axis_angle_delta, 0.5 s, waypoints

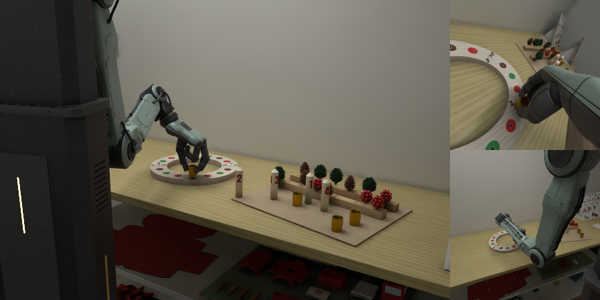R 531 -76 57, 0 0 -100, 4 -100 0, 20, tips 19 35 148, 31 75 150, 8 74 149, -13 51 68. Base. Camera -813 -559 506, 93 26 -26, 27 -96 1

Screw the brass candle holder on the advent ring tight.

position: 0.1 0.0 0.0; rotation: 0.02 0.02 1.00 13.1; gripper: 2.5; thumb: -0.1 -0.3 0.0; index: 0.0 0.3 0.0; middle: 0.0 0.3 0.0; ring: 0.0 0.0 0.0
base: 0.0 0.0 0.0
